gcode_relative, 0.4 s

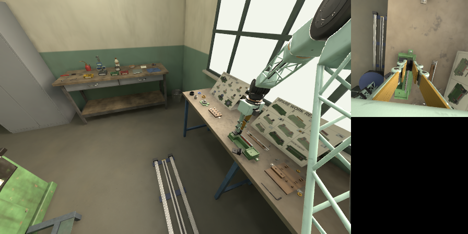R 849 140 102, 0 0 -100, 74 -67 0, 21. Base. Camera 54 252 728, 68 38 -63, 49 -87 0

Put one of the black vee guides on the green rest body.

G91 G1 X-0.2 Y0.0 Z-16.3 A0.0 B0.0 C0.0 S0.0
